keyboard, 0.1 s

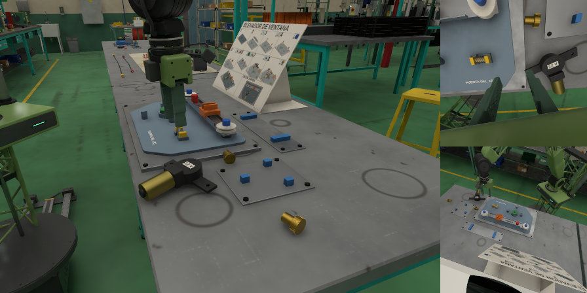R -96 209 580, 3 100 3, 50 2 -86, 48. Base. Camera 301, 0 42 91, 100 1 0

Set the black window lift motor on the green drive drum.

> d1 s24 q3 l1
